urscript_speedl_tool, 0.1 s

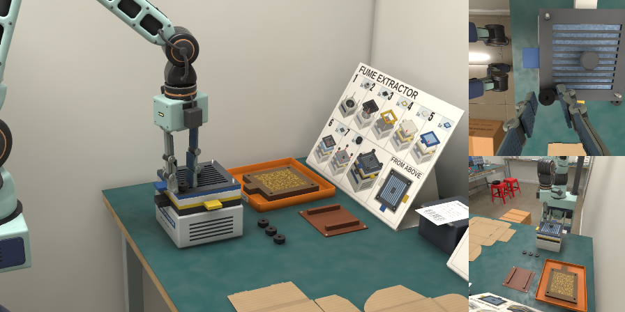R -101 650 1440, 0 100 0, 77 0 64, 35. Base. Camera 806, 0 38 92, 100 -1 0

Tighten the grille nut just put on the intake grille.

speedl(in_tool([0.000, 0.000, 0.000, 0.01, -0.02, -2.09]), a=5)
rq_move(190)
set_base([0.000, 0.000, 0.00])
